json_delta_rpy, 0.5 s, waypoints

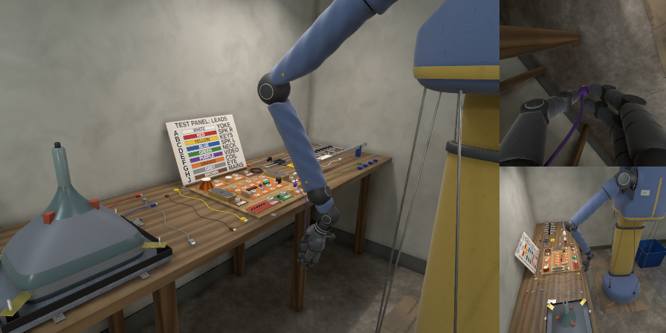R 51 -581 469, 4 -42 -91, 49 80 -35, 10, tips 0 -17 177, 15 19 178, -15 11 178. Base. Camera 960 195 1232, -59 -75 -29, -78 62 0

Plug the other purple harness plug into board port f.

{"arm": {"grip": 0.00, "thumb": {"thumb_x": 0.0, "thumb_y": 13.6, "thumb_z": -5.8}, "index": {"index_x": 0.0, "index_y": -11.2, "index_z": -3.5}, "middle": {"middle_x": 0.0, "middle_y": -8.8, "middle_z": -4.0}}, "base": {"forward": 0.1, "left": -0.1, "turn_left": 0.0}}
